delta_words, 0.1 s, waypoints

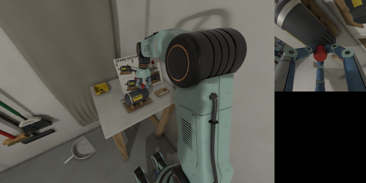R 38 418 504, 0 100 -1, 74 0 68, 22, tips 0 -19 146, 16 10 146, -17 10 146. Base. Head -32 43. Camera 558, 0 68 73, 100 0 0

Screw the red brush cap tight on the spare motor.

R right 1 up 1 cw 48 open 2t500532480i463478468m536478469 B500500500 E502500
